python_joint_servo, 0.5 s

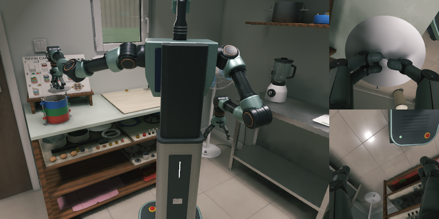R joints -50 17 139 11 -87 -77, 162 -266 794, 0 0 -100, 0 100 0, 126, tips 0 -75 146, 12 74 147, -12 74 147. L joints 35 64 53 49 -104 16, 421 720 1015, -1 0 -100, -64 -77 1, 7, tips 0 14 129, 12 -10 131, -12 -10 131. Torso joints 742. Base. Camera -1019 142 1465, 92 -7 -38, -6 -100 3
right.servo_j([-0.875, 0.298, 2.422, 0.190, -1.527, -1.348])
right.gripper.move(0.126)
right.move_thumb(0.000, -0.075, 0.146)
right.move_index(0.012, 0.074, 0.147)
right.move_middle(-0.012, 0.074, 0.147)
left.servo_j([0.618, 1.114, 0.921, 0.850, -1.822, 0.287])
left.gripper.move(0.007)
left.move_thumb(0.000, 0.014, 0.129)
left.move_index(0.012, -0.010, 0.131)
left.move_middle(-0.012, -0.010, 0.131)
torso.move(0.742)
base.move(0.000, 0.000, 0.000)

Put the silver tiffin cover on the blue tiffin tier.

left.servo_j([0.488, 1.163, 0.898, 0.926, -1.671, 0.261])
left.gripper.move(0.000)
left.move_thumb(0.000, 0.004, 0.125)
left.move_index(0.012, 0.001, 0.124)
left.move_middle(-0.012, 0.003, 0.122)
